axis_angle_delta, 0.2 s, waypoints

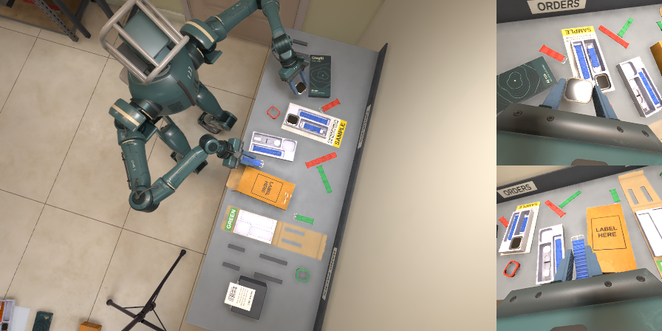R 504 -50 137, 69 31 -65, 41 -91 0, 23. L 480 330 147, 63 -8 -77, -14 -99 -1, 50. Base. Camera 627 -238 1243, -11 15 -98, 80 60 0

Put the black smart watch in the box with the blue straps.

right position: 0.0 0.0 0.0; gripper: 1.9
left position: 0.0 0.0 0.0; gripper: 4.5
base: -0.8 2.8 0.0
